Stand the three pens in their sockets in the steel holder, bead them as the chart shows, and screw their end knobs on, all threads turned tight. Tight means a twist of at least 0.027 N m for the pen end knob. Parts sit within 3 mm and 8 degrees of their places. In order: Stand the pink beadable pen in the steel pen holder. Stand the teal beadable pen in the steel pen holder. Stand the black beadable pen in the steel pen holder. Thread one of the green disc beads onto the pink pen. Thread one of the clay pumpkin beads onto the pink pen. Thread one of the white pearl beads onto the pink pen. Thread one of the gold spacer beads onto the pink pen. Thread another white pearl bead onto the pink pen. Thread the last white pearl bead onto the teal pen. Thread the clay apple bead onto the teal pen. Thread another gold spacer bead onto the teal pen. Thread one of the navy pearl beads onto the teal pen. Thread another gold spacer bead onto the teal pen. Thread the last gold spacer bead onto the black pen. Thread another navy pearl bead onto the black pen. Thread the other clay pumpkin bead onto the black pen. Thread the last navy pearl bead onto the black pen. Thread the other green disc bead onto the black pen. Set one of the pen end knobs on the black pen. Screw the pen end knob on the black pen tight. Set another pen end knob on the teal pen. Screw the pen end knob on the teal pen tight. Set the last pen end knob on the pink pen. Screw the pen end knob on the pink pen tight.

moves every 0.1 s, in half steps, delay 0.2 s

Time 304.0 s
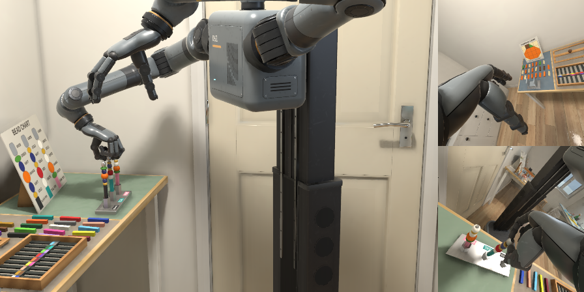C514 R408624713506600501598495479004t517531607i525558608m506544573r487541565e456548747 L452545540494600500593506537096t517513622i529394623m506393625r482393621e564496526

Rt501505499i500496499m500500497r500500497e517544491
R500498503500504500500m500500497r500500497e516536492 L500500503
R499500504500530500500e520516503
R498500503502562501500t501506498i500495498m500500497r500501497
R498500503500588500500
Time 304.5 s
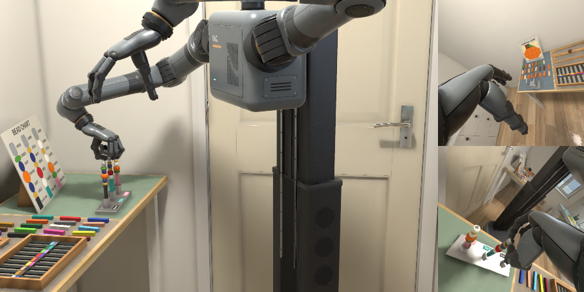C514 R408624713506600500597494477003t517531607i525558609m506544568r487541560e460557745 L452545540494600500593506537096t517513622i529394623m506393625r482393621e564496526

R498500506500602500500
R499500507500608500500m500501498r500501499
R498500506499612502500
R498500506499612502500
R499500504499610502500
